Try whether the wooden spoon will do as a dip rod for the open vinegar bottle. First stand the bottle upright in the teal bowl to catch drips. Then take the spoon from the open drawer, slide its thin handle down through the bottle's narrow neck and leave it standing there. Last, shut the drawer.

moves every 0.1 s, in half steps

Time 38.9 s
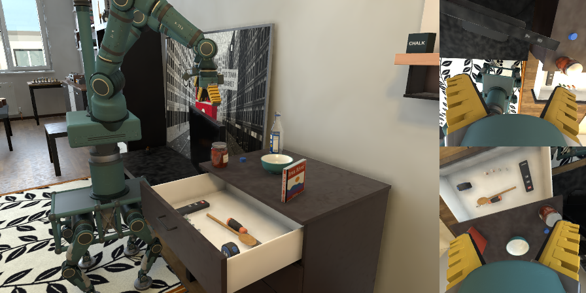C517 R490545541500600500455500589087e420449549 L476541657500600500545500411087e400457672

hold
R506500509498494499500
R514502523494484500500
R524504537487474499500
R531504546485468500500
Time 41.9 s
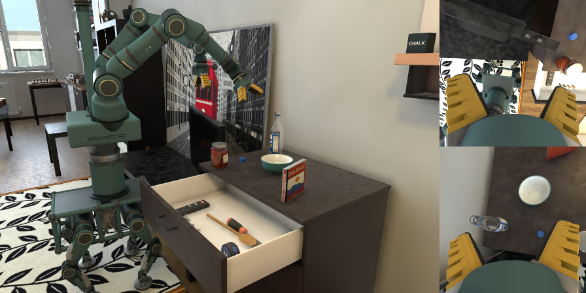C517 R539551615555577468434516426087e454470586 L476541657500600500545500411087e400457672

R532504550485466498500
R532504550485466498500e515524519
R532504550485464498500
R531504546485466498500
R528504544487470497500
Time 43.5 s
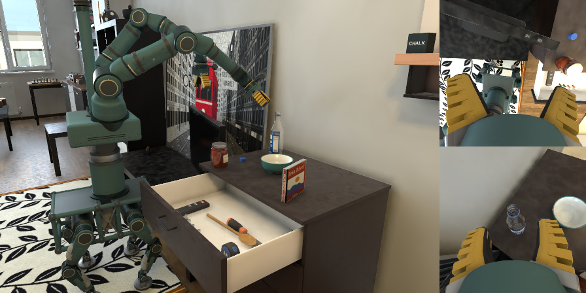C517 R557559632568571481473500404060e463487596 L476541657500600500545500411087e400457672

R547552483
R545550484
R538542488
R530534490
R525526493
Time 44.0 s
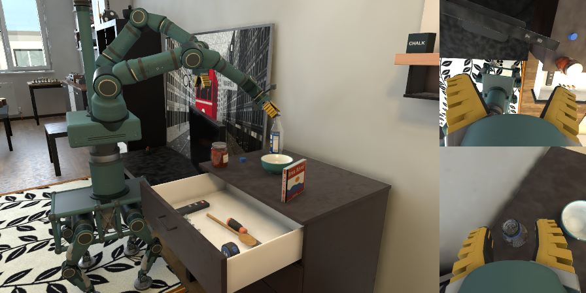C517 R568571628568571481473500404059e469502598 L476541657500600500545500411087e400457672

R519520495
R512512497
hold
hold
R500498500500500500460
R500500500500500500460
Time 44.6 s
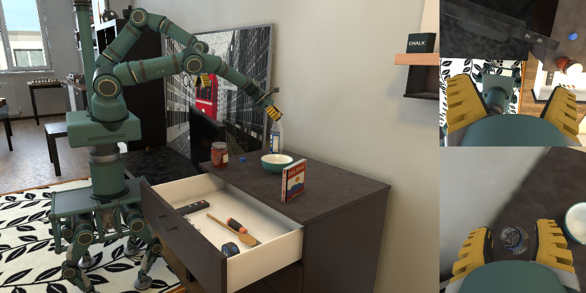C517 R571574627568571481473500404059e470506598 L476541657500600500545500411087e400457672

R500500500500500500460
hold
hold
R500500500500500500460
R500500500500500500474
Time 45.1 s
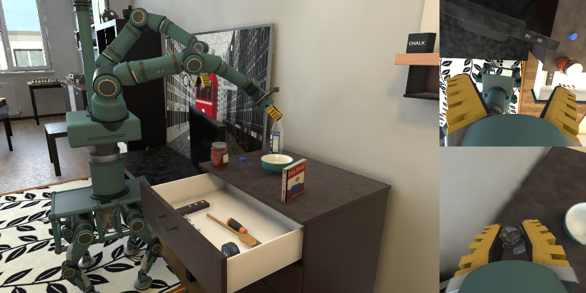C517 R571574627568571481473500404023e470506598 L476541657500600500545500411087e400457672

hold
R500498500
R500476500
R500446500
R499414498
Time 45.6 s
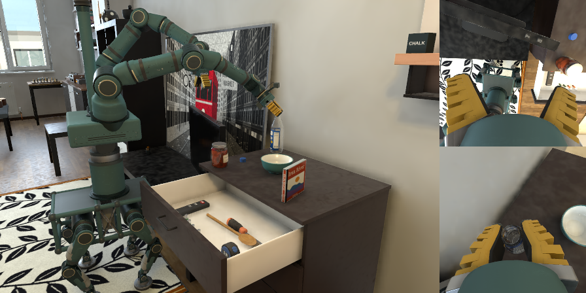C517 R571567627568571481473500404022e469503598 L476541657500600500545500411087e400457672

R497404490499504498500
R494424460499516498500e489456474
R489450428500526500500
R486478407500532500500
R484490401500536500500
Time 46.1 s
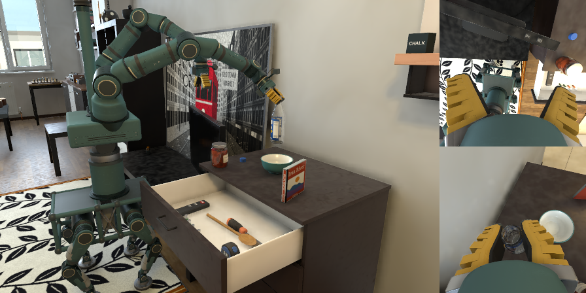C517 R568552611563571468454500411022e467491590 L476541657500600500545500411087e400457672

R484498409500534500500
R489498418500530500500
R489500437500524500500
R493498458500516500500
R495498481
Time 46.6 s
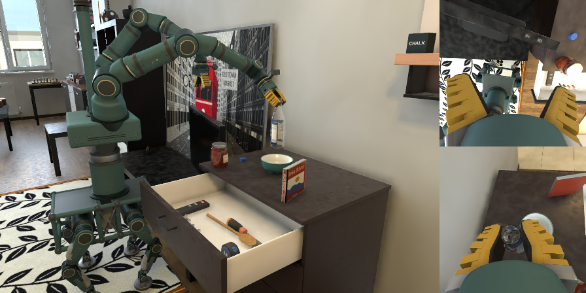C517 R566552593554571455436500423022e466489585 L476541657500600500545500411087e400457672

R498498492
hold
hold
R495498474500512500500
R491498444500522500500
